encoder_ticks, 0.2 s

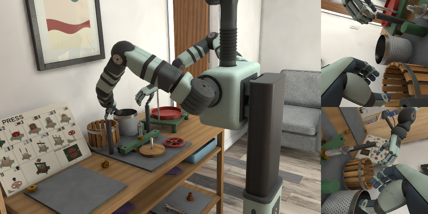R joints 126 33 40 108 4 1 -96, 558 -64 206, 45 7 -89, 23 96 19, 36, tips 12 15 105, 18 64 105, 4 63 106, -10 64 102. L joints 128 18 10 92 -27 -2 -83, 625 129 189, 49 -3 -87, -31 93 -21, 37, tips 13 -14 105, 18 -64 105, 4 -64 105, -10 -64 102. Torso joints 822. Base. Camera -412 1055 643, 58 -76 -30, -80 -60 -5
3479,2424,2501,3273,2091,2055,954,36,12,15,105,18,64,105,4,63,106,-10,64,102,3501,2254,2159,3098,1746,2025,1103,37,13,-14,105,18,-64,105,4,-64,105,-10,-64,102,822,0,0,2048

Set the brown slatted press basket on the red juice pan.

3416,2340,2524,3169,2076,2066,976,36,12,15,105,17,64,105,4,63,106,-10,64,102,3422,2284,2147,2969,1696,1954,1075,37,13,-15,105,18,-64,105,4,-65,105,-10,-65,102,822,0,0,2048
